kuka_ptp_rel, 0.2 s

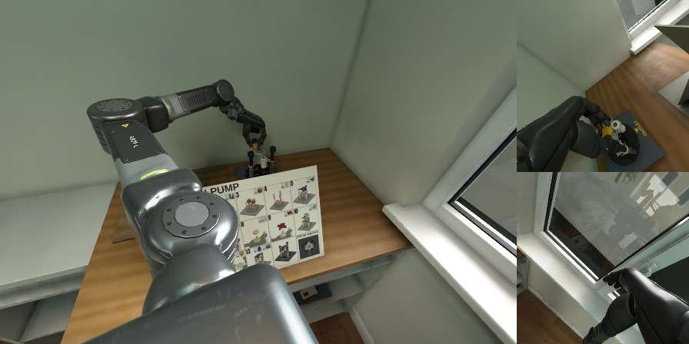R joints 107 49 -65 108 -100 103 -125, 441 -211 1309, 0 0 -100, 100 0 0, 96, tips 15 -12 123, 21 106 124, 4 106 125, -13 107 122, -28 104 102. L joints 80 108 -86 79 121 -56 -47, 289 676 1062, 2 -1 -100, -99 14 -2, 11, tips 15 -32 124, 24 -59 125, 6 -57 125, -10 -43 56, -22 -42 51. Torso joints 383. Base. Head 65 41. Camera 26 79 1484, 32 69 -65, 91 -42 0

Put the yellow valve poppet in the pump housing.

R: PTP_REL {A1 0.03, A2 -0.02, A3 0.01, A4 0.04, A5 0.02, A6 0.04, A7 0.06}
L: PTP_REL {A1 -0.84, A2 -3.13, A3 -1.77, A4 -1.45, A5 0.19, A6 3.90, A7 1.35}
L: GRIP(0.0)
